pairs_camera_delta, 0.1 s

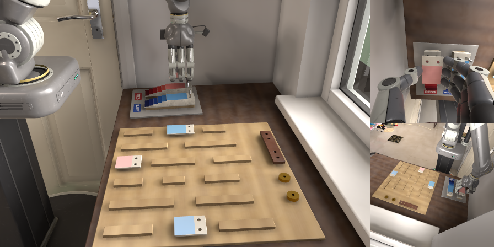R -17 -183 1221, 2 87 50, 8 49 -87, 46, tips 0 -36 176, 30 34 178, 0 33 178, -30 34 178. Camera 548, -2 -87 -50

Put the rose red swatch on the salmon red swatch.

position x=+0 y=+4 z=+3 rotation rx=+0.2 ry=-0.2 rz=-0.6 grip=-15 thumb thumb_x=+0 thumb_y=+4 thumb_z=-1 index index_x=+0 index_y=-2 index_z=+0 middle middle_x=+0 middle_y=-3 middle_z=-1 ring ring_x=+0 ring_y=-2 ring_z=-1
